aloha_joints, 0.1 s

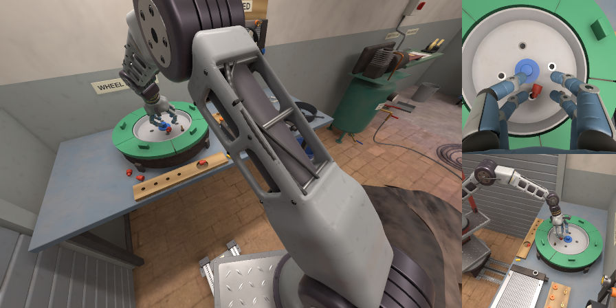R joints -37 47 72 -21 43 126, 948 414 144, 42 1 -91, 23 -97 10, 38, tips 18 -27 146, 18 27 147, -18 27 147, -18 -27 147. Torso joints 379. Base. Camera 303 181 551, 69 -8 -72, -11 -99 0
[-0.644, 0.822, 1.251, -0.371, 0.743, 2.192, 0.30, 0.018, -0.027, 0.146, 0.018, 0.027, 0.147, -0.018, 0.027, 0.147, -0.018, -0.027, 0.147, 0.379, 0.000, 0.000, 0.000]

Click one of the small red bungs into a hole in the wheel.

[-0.627, 0.820, 1.252, -0.320, 0.744, 2.433, 0.30, 0.018, -0.027, 0.146, 0.018, 0.026, 0.147, -0.018, 0.026, 0.147, -0.018, -0.027, 0.147, 0.379, 0.000, 0.000, 0.000]
